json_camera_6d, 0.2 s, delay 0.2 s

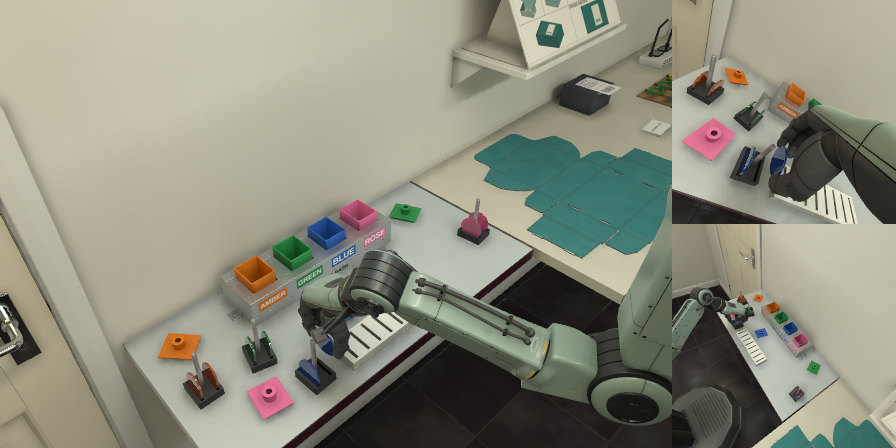R -14 202 974, 4 78 63, -55 -51 67, 41, tips 19 26 149, 31 90 150, 8 82 149, -13 51 68. Base. Camera 843, -4 -79 -62
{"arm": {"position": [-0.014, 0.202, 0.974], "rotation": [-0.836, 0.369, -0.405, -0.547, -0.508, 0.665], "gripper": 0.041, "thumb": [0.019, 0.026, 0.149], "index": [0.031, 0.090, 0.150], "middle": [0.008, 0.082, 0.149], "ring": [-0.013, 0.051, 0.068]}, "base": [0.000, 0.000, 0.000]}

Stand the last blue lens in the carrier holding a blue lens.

{"arm": {"position": [-0.023, 0.225, 0.982], "rotation": [-0.829, 0.370, -0.419, -0.558, -0.510, 0.655], "gripper": 0.026, "thumb": [0.022, 0.035, 0.148], "index": [0.030, 0.082, 0.149], "middle": [0.008, 0.082, 0.149], "ring": [-0.014, 0.052, 0.067]}, "base": [0.000, 0.000, 0.000]}
